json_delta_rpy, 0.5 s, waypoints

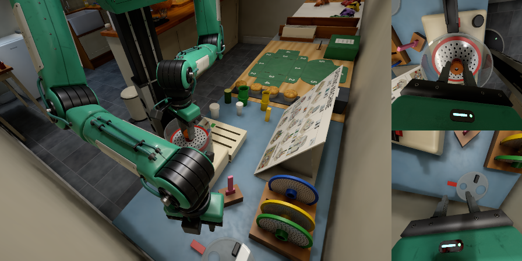R 621 -226 171, 0 0 -100, 72 70 0, 44. L 380 -95 206, 0 0 -100, -100 -9 0, 31. Base. Camera 778 -278 628, -64 34 -69, 58 81 -13

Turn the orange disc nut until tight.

{"right": {"position": {"x": 0.5, "y": 0.7, "z": -0.2}}, "left": {"position": {"x": 0.6, "y": 0.6, "z": 0.4}, "rotation": {"roll": 0.1, "pitch": -0.1, "yaw": -33.0}, "grip": 0.24}, "base": {"forward": 0.1, "left": -0.1, "turn_left": 0.0}}
